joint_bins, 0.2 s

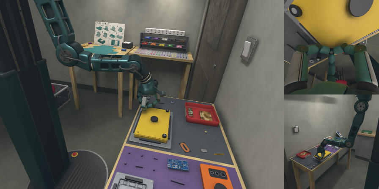R joints -10 7 85 11 -54 162, 475 90 870, 0 0 -100, -91 -42 0, 11, tips 0 -15 136, 12 7 136, -11 7 136. Torso joints 828. Base. Camera 559 -566 1305, -14 87 -48, 98 19 6

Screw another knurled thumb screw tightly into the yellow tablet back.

128 128 128 128 128 128 0 128 127 128 129 129 128 127 128 129 128 128 128 128
